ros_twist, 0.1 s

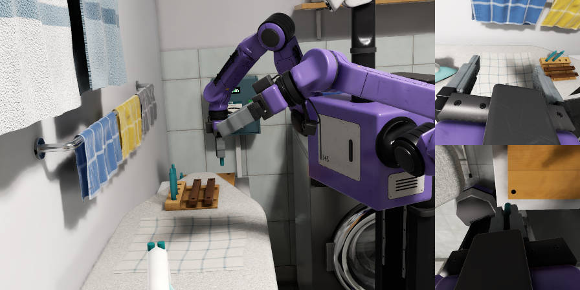R 292 -483 177, 1 0 -100, -21 -98 -1, 13. L 500 191 420, 72 -51 -47, -58 -82 0, 94. Base. Camera 852 1120 612, -32 -92 -23, -94 34 -7

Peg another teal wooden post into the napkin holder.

right_twist: {linear: {x: -0.029, y: -0.017, z: -0.149}, angular: {x: 0.00, y: 0.00, z: 0.00}}
right_gripper: {position: 0.000}
left_twist: {linear: {x: 0.000, y: 0.000, z: 0.000}, angular: {x: 0.00, y: 0.00, z: 0.00}}
left_gripper: {position: 0.094}
cmd_vel: {linear: {x: 0.000, y: 0.000}, angular: {z: 0.00}}
